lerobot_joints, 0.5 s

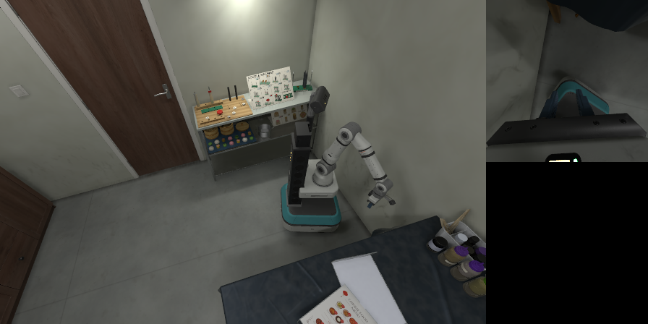R joints 50 7 125 0 48 0, 308 -297 664, 0 0 -100, -76 -65 0, 34. Torso joints 147. Base. Camera -355 -1097 2014, -13 66 -74, 99 7 -11
{"j1.pos": 50.1, "j2.pos": 7.4, "j3.pos": 125.1, "j4.pos": -0.1, "j5.pos": 47.7, "j6.pos": -0.5, "grip.pos": 31, "t1.pos": 147.1, "forward.pos": 0.0, "left.pos": 0.0, "turn_left.pos": 0.0}

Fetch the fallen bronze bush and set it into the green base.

{"j1.pos": 50.1, "j2.pos": 6.9, "j3.pos": 124.9, "j4.pos": -0.1, "j5.pos": 48.3, "j6.pos": -0.5, "grip.pos": 31, "t1.pos": 95.8, "forward.pos": 0.0, "left.pos": 0.0, "turn_left.pos": 0.0}
